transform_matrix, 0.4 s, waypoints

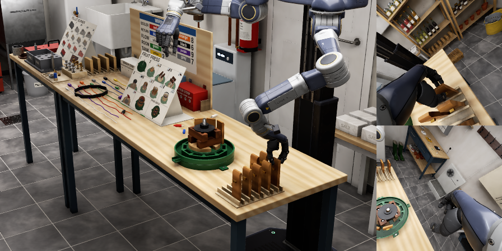R 500 -211 433, 0 0 -100, 86 50 0, 28, tips 15 17 125, 15 77 125, 6 44 74, -10 40 66, -21 39 60. L 376 300 121, 0 0 -100, 100 -1 0, 21, tips 15 -29 124, 24 -65 125, 6 -65 125, -10 -40 66, -22 -40 59. Base. Camera 1618 1647 979, -50 -78 -37, -84 54 -1
right matrix: -0.504 0.864 -0.001 0.500 0.864 0.504 -0.003 -0.211 -0.002 -0.003 -1.000 0.433; gripper: 0.028; thumb: 0.015 0.017 0.125; index: 0.015 0.077 0.125; middle: 0.006 0.044 0.074; ring: -0.010 0.040 0.066; little: -0.021 0.039 0.060
left matrix: 0.006 1.000 0.000 0.376 1.000 -0.006 -0.002 0.300 -0.002 0.000 -1.000 0.121; gripper: 0.021; thumb: 0.015 -0.029 0.124; index: 0.024 -0.065 0.125; middle: 0.006 -0.065 0.125; ring: -0.010 -0.040 0.066; little: -0.022 -0.040 0.059
base: 0.000 0.000 0.000

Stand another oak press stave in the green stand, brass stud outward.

right index: 0.014 0.076 0.125; middle: 0.006 0.043 0.075
left matrix: 0.006 1.000 0.000 0.375 1.000 -0.006 -0.002 0.300 -0.002 0.000 -1.000 0.122; gripper: 0.008; thumb: 0.015 -0.036 0.124; index: 0.024 -0.059 0.125; middle: 0.006 -0.057 0.125; ring: -0.010 -0.040 0.065; little: -0.021 -0.040 0.059
